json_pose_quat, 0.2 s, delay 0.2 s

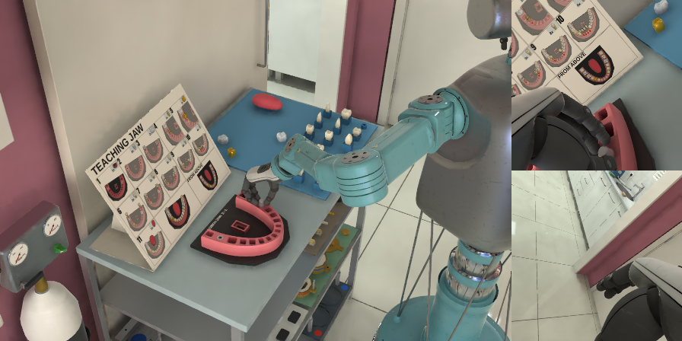R 400 -330 272, 0 0 -100, 98 -20 0, 96, tips 15 -12 123, 21 106 124, 4 106 125. L 297 542 63, 0 -1 -100, -76 -65 0, 13, tips 16 -33 124, 23 -60 125, 6 -60 124. Base. Camera -745 1158 1133, 68 -39 -63, -49 -87 1
{"right": {"position": [0.400, -0.330, 0.272], "rotation": [0.000, -0.774, -0.633, 0.000], "gripper": 0.096, "thumb": [0.015, -0.012, 0.123], "index": [0.021, 0.106, 0.124], "middle": [0.004, 0.106, 0.125]}, "left": {"position": [0.297, 0.542, 0.063], "rotation": [0.004, 0.909, -0.418, 0.002], "gripper": 0.013, "thumb": [0.016, -0.033, 0.124], "index": [0.023, -0.060, 0.125], "middle": [0.006, -0.060, 0.124]}, "base": [0.000, 0.000, 0.000]}

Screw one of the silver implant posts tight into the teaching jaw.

{"left": {"position": [0.297, 0.543, 0.064], "rotation": [0.002, 1.000, -0.020, 0.000], "gripper": 0.014, "thumb": [0.016, -0.032, 0.124], "index": [0.023, -0.061, 0.125], "middle": [0.006, -0.061, 0.125]}}
